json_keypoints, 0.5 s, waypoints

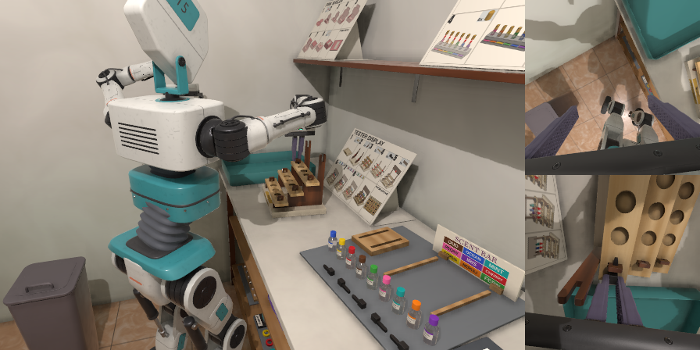R 635 -116 955, 16 14 -98, -68 74 0, 13. L 350 266 1116, 0 0 -100, 50 -86 0, 128. Base. Camera -590 -781 1407, 77 53 -36, 57 -82 -1
{"right": {"points": [616.1, -133.5, 1071.9, 645.9, -128.4, 954.6, 623.5, -104.1, 954.7]}, "left": {"points": [350.1, 266.0, 1235.7, 387.5, 202.1, 1115.8, 313.1, 330.1, 1115.7]}, "base": [0.0, 0.0, 0.000]}

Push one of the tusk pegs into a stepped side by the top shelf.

{"right": {"points": [618.3, -132.5, 1069.0, 642.9, -122.8, 951.6, 629.4, -108.1, 951.6]}, "left": {"points": [350.5, 265.7, 1235.8, 387.9, 201.9, 1115.7, 313.5, 329.8, 1115.8]}, "base": [-0.1, 0.0, 0.000]}
